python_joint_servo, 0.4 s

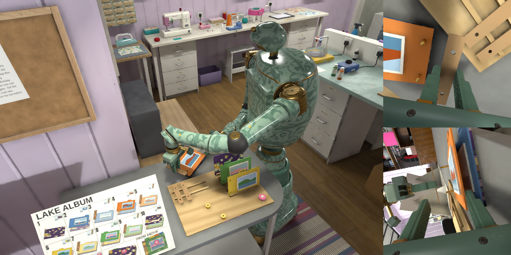R joints 7 0 -52 100 -41 -36 -34, 437 107 52, 86 47 -18, -13 -15 -98, 54. L joints 80 29 -81 66 109 -103 28, 587 223 69, 0 0 -100, 65 76 0, 21. Torso joints 341. Base. Camera 566 1094 936, -7 -81 -59, -99 13 -7
right.servo_j([0.119, 0.005, -0.913, 1.739, -0.714, -0.626, -0.596])
right.gripper.move(0.054)
left.servo_j([1.402, 0.509, -1.407, 1.147, 1.896, -1.797, 0.486])
left.gripper.move(0.021)
torso.move(0.341)
base.move(0.000, 0.000, 0.000)

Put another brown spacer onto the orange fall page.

right.servo_j([0.065, 0.045, -0.922, 1.813, -0.725, -0.639, -0.601])
left.gripper.move(0.000)
base.move(0.000, 0.000, 0.001)
